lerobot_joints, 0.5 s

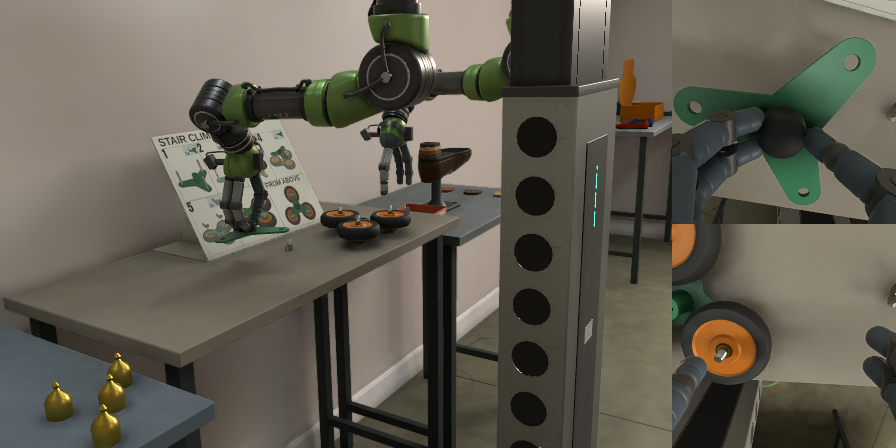R joints 10 -18 107 38 -101 74, 327 -197 105, 0 0 -100, 16 -99 0, 112, tips 0 -65 145, 12 64 146, -12 64 147. L joints 12 -8 97 40 -92 86, 412 218 97, 0 0 -100, 12 -99 0, 26, tips 0 22 145, 12 -22 147, -12 -21 146. Torso joints 820. Base. Camera -470 1143 398, 57 -79 -24, -81 -58 -4
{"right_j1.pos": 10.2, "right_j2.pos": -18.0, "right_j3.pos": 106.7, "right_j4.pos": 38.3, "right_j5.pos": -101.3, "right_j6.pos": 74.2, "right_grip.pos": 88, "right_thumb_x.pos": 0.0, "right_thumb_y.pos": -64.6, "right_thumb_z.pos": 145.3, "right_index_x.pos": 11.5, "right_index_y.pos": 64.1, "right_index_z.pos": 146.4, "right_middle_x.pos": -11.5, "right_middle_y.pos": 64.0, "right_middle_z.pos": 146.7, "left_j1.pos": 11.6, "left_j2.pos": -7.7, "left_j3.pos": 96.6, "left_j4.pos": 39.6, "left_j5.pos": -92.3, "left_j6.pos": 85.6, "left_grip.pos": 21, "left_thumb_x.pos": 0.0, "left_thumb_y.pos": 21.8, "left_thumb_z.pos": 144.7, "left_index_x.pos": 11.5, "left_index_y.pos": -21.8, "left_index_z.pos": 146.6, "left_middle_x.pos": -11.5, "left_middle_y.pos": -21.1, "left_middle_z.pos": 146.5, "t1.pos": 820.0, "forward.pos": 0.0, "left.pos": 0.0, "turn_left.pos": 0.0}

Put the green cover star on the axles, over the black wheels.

{"right_j1.pos": 28.5, "right_j2.pos": -12.0, "right_j3.pos": 97.7, "right_j4.pos": 38.9, "right_j5.pos": -95.0, "right_j6.pos": 76.6, "right_grip.pos": 88, "right_thumb_x.pos": 0.0, "right_thumb_y.pos": -64.9, "right_thumb_z.pos": 145.3, "right_index_x.pos": 11.5, "right_index_y.pos": 64.1, "right_index_z.pos": 146.0, "right_middle_x.pos": -11.5, "right_middle_y.pos": 63.6, "right_middle_z.pos": 146.3, "left_j1.pos": -15.3, "left_j2.pos": -14.1, "left_j3.pos": 105.7, "left_j4.pos": 34.7, "left_j5.pos": -70.6, "left_j6.pos": 117.2, "left_grip.pos": 9, "left_thumb_x.pos": 0.0, "left_thumb_y.pos": 10.0, "left_thumb_z.pos": 140.8, "left_index_x.pos": 11.5, "left_index_y.pos": -11.0, "left_index_z.pos": 143.5, "left_middle_x.pos": -11.5, "left_middle_y.pos": -11.3, "left_middle_z.pos": 143.5, "t1.pos": 820.1, "forward.pos": 0.0, "left.pos": 0.0, "turn_left.pos": 0.0}
